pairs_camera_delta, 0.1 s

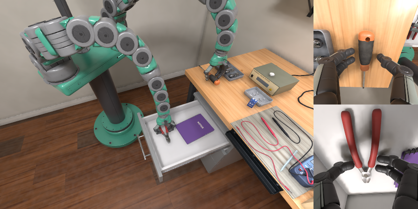R 54 178 930, 11 77 63, 95 -27 17, 45, tips 0 -33 130, 12 31 131, -12 28 131. L 325 -162 825, 3 63 77, -94 28 -19, 52, tips 0 35 146, 12 -34 146, -12 -34 146. Camera 841, -4 -64 -77

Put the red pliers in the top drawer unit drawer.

R: position x=+0 y=+0 z=+0 rotation rx=+0.0 ry=-0.1 rz=+0.1 grip=+8 thumb thumb_x=+0 thumb_y=-4 thumb_z=+3 index index_x=+0 index_y=+3 index_z=+3 middle middle_x=+0 middle_y=+7 middle_z=+3 | L: position x=+1 y=+1 z=+2 rotation rx=-0.1 ry=+0.1 rz=-0.1 grip=+1 thumb thumb_x=+0 thumb_y=+0 thumb_z=+0 index index_x=+0 index_y=+0 index_z=+0 middle middle_x=+0 middle_y=+0 middle_z=+0
